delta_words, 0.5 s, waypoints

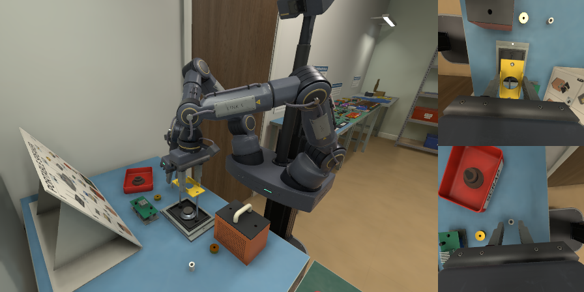R -158 451 694, -23 95 23, 70 0 71, 31. L -68 360 526, 0 100 0, -71 0 -71, 46. Base. Camera 499, 2 40 92, 100 -6 0

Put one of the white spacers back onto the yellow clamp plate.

R right 0 L right 1 down 11 away 1 close 5 B500500500
